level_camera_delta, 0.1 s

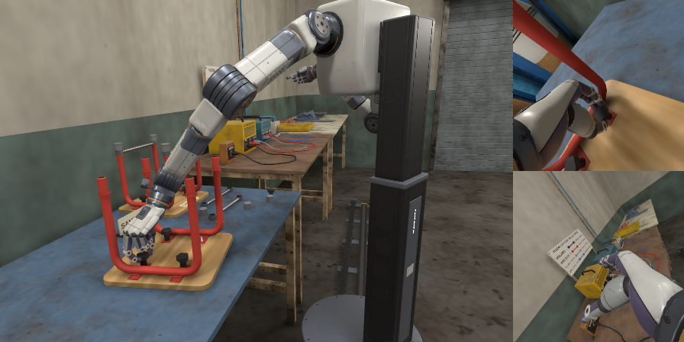R 176 -59 1630, -90 25 35, 34 -11 94, 96, tips 15 -12 123, 21 106 124, 4 106 125, -13 107 122, -28 104 102. L -334 424 778, 0 100 -1, 64 0 77, 24, tips 15 -26 124, 24 -66 126, 6 -64 125, -9 -40 59, -21 -41 54. Base. Camera 1201, -1 25 97, 100 4 0

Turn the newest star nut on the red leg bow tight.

R500500501500500500500 L501500501501535500485t501483496i499511497m500507497r500499498l500500499 B500500500
